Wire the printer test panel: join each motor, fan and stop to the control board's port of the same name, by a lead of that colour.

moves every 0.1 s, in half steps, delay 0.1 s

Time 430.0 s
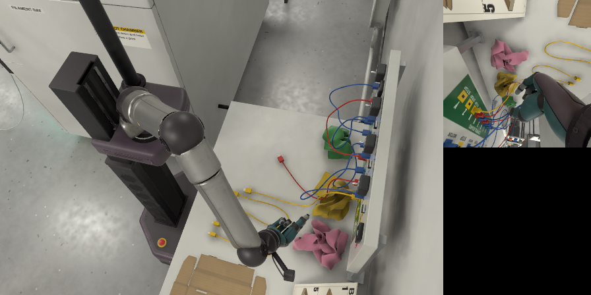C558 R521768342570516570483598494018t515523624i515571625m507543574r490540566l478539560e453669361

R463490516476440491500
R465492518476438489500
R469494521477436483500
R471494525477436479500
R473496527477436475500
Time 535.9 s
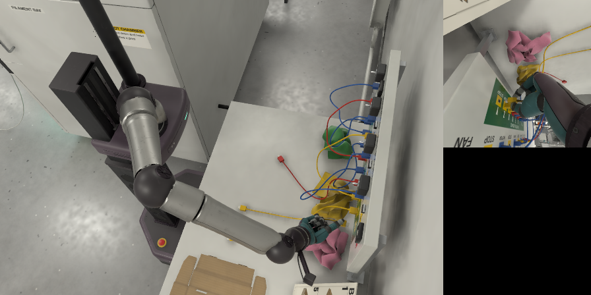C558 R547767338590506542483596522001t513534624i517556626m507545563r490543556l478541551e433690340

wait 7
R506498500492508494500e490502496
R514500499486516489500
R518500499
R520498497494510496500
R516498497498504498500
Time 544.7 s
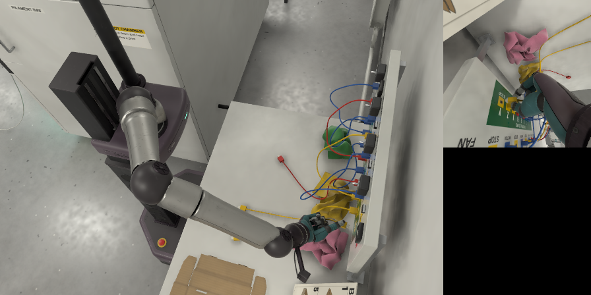C558 R547767337594509532482595526001t513535624i517556626m507545563r490543556l478541551e433687340

R498498502
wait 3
R508500500490498492500
R516500501485496483500
R520500499485496485500
R518500497
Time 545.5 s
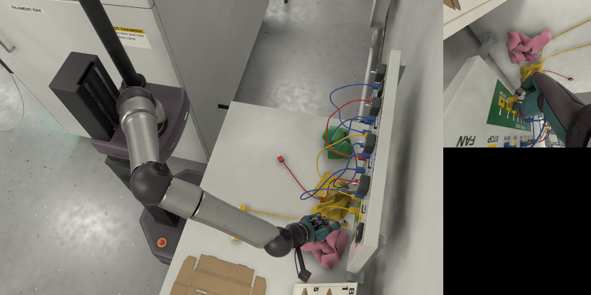C558 R549767337594505534487597520001t513535624i517556626m507545563r490543556l478541551e432689339

R516498497
R512498499
hold
hold
hold
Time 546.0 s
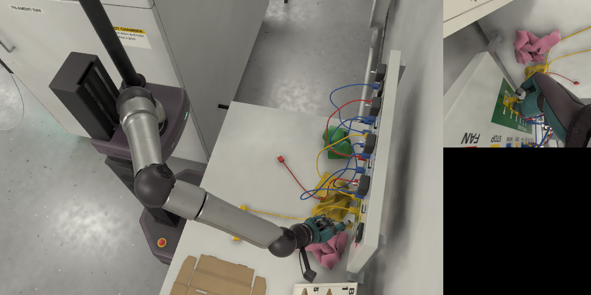C558 R551767336594504534489598518000t512536624i517556626m507545563r490543556l478541551e434690340

hold
hold
R504496502498500504500
R504494502494500508500
R506492502491498512500
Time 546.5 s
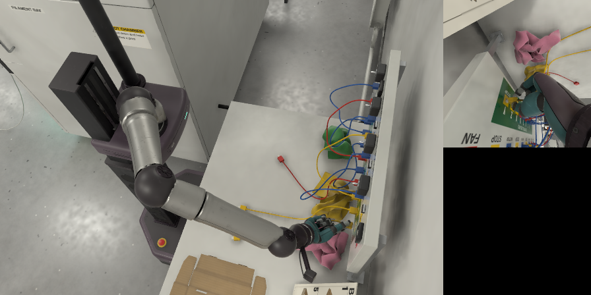C558 R552767336594506534488598517000t511536624i517556626m507545563r490543556l478541551e435689341

R504492500492500510500
R504494498498500504500
R504498496504502494500
R504500498511502486500
R504502500515502481500
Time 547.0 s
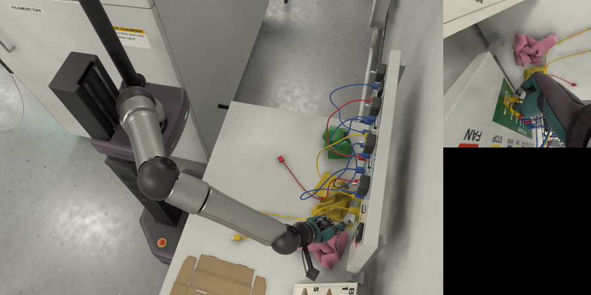C558 R552767336593509534485598515000t511536624i517556626m507545563r490543556l478541551e436688341

R506500502515502481500
R506498504513502487500
R506492504504500500500
R506488502496498510500
R506488500489498512500
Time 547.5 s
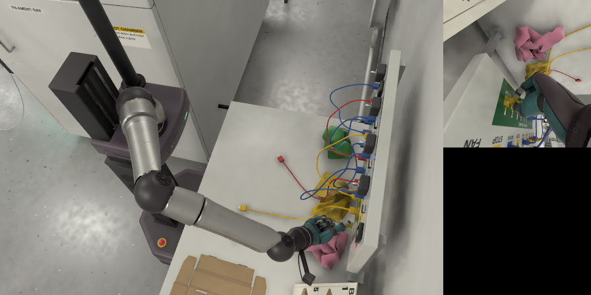C558 R552768336594500534492597523000t510536624i517557626m507545563r490543556l478541551e434693339

hold
R506492500
R506494502498502500500
R506494502498502500500
hold
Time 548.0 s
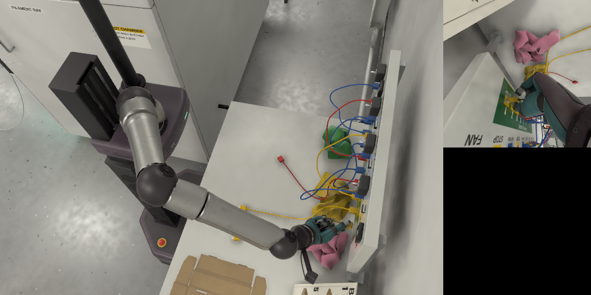C558 R552767336594505535487597519000t510537624i517557626m507545563r490543556l478541551e435690340

hold
R498496506498500498500e490504496
R488496507498500496500
R475498511
R467498513
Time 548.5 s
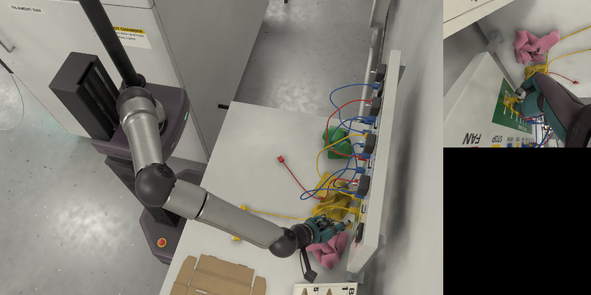C558 R551767337594504534489598518000t511536624i517557626m507545563r490543556l478541551e433690339

R473498511
R484498505
hold
hold
hold
